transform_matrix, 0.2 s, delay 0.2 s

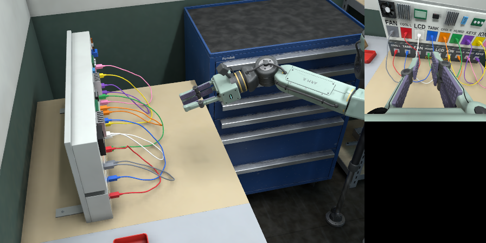R 843 219 219, 93 18 -31, 23 -97 12, 26. Base. Camera 814 1185 914, 4 -78 -62, -100 -3 -3
matrix: 0.281 0.230 0.932 0.843 0.180 -0.966 0.184 0.219 0.943 0.116 -0.312 0.219; gripper: 0.026
base: 0.000 0.000 0.000

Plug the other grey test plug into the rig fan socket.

matrix: 0.239 0.236 0.942 0.804 0.093 -0.971 0.219 0.129 0.967 0.036 -0.254 0.205
